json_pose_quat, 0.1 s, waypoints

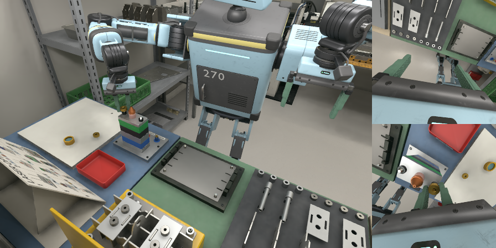R 401 -311 175, 0 0 -100, 60 -80 0, 27. L 371 290 343, 0 0 -100, 0 -100 0, 110. Base. Camera 950 191 648, -73 -31 -61, -42 91 3
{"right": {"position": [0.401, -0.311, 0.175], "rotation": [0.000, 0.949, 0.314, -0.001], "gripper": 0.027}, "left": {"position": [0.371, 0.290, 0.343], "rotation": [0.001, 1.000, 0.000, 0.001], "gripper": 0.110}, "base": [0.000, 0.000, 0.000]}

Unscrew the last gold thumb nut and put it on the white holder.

{"right": {"position": [0.402, -0.310, 0.174], "rotation": [-0.003, 0.955, 0.297, 0.002], "gripper": 0.037}, "left": {"position": [0.371, 0.290, 0.342], "rotation": [0.000, 1.000, 0.001, 0.000]}}
